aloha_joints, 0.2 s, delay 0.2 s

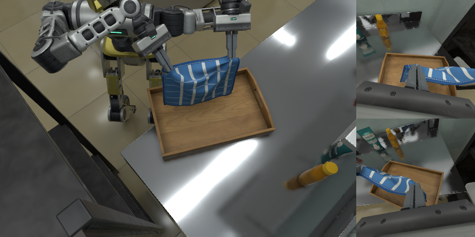R joints 109 -15 -63 96 -111 90 64, 297 230 297, 47 53 -70, 75 -67 -1, 2. L joints 121 118 -52 134 -75 101 24, 230 435 299, 76 11 -64, 14 -99 0, 2. Torso joints 333. Camera 778 296 962, -41 -3 -91, -7 100 0
[2.117, 2.062, -0.914, 2.333, -1.306, 1.760, 0.418, 0.02, 1.903, -0.263, -1.106, 1.678, -1.930, 1.564, 1.119, 0.02, 0.333]

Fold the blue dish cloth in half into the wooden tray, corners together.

[2.117, 2.063, -0.914, 2.333, -1.305, 1.760, 0.417, 0.00, 1.903, -0.263, -1.106, 1.678, -1.930, 1.565, 1.119, 0.00, 0.333]
